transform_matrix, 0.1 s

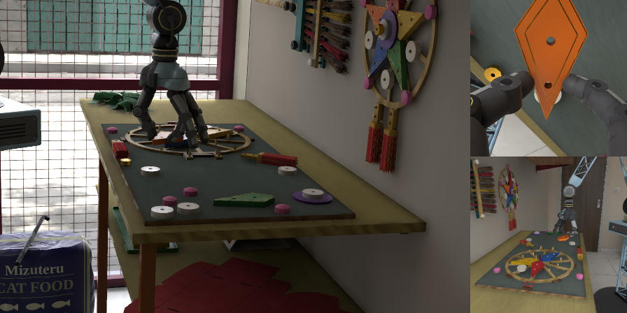R 485 -142 98, 0 0 -100, 43 -90 0, 28, tips 0 -27 175, 30 98 175, 0 24 177, -30 95 176. Base. Camera -670 -1577 517, 68 69 -25, 72 -69 5
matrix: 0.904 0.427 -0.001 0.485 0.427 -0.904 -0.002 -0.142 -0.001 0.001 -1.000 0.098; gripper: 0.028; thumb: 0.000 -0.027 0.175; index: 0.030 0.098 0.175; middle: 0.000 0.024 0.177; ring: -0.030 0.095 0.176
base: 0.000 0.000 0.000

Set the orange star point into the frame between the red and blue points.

matrix: 0.963 0.270 0.004 0.509 0.270 -0.963 0.000 -0.106 0.004 0.001 -1.000 0.098; gripper: 0.013; thumb: 0.000 -0.007 0.168; middle: 0.000 -0.005 0.165
